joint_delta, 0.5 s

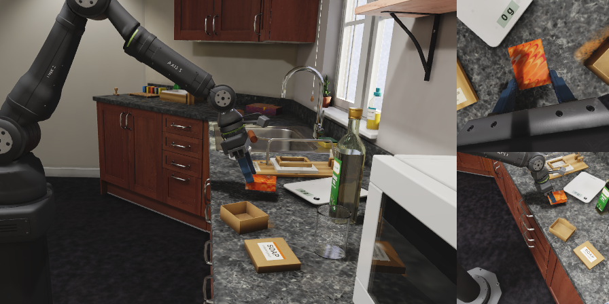R joints 12 37 85 -8 35 16, 645 -146 65, 37 -15 -92, -38 -92 0, 62. Camera 324 -1088 387, 25 93 -25, 97 -25 4

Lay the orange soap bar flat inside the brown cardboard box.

R535467504377575810494
